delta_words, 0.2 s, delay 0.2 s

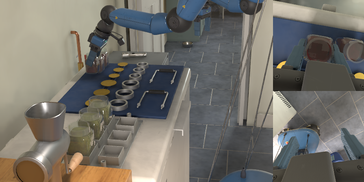R 318 592 2131, 0 100 0, 62 0 79, 94. L -220 585 1714, -41 91 10, 24 0 97, 56. Base. Camera 677, -2 40 92, 100 5 0

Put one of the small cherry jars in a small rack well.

R right 1 up 1 tipaway 0 L right 33 up 18 near 83 tipaway 0 close 12 B500500500
